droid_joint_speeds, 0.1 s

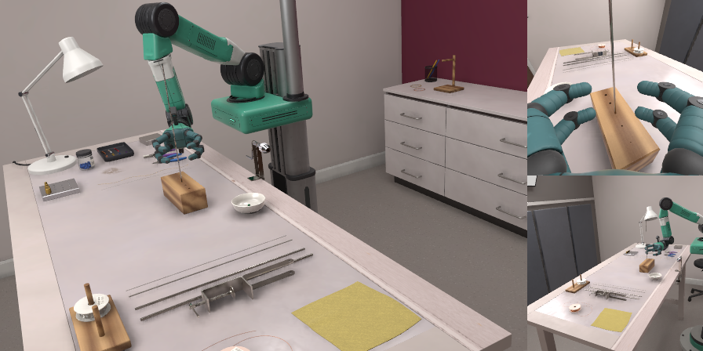R joints -22 52 139 -46 -87 82, 436 342 129, 35 91 -20, 93 -36 0, 52, tips 18 -34 133, 18 34 134, -18 33 133, -18 -34 133. Torso joints 883. Camera 811 1710 568, -39 -85 -35, -89 45 -10

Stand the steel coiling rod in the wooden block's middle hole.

[0.07, -0.71, 0.14, -0.16, 1.06, 0.42, 0.58, 0.000, 0.000, 0.000, 0.000, 0.000, 0.000, 0.000, 0.000, 0.000, 0.000, 0.000, 0.000, 0.000]
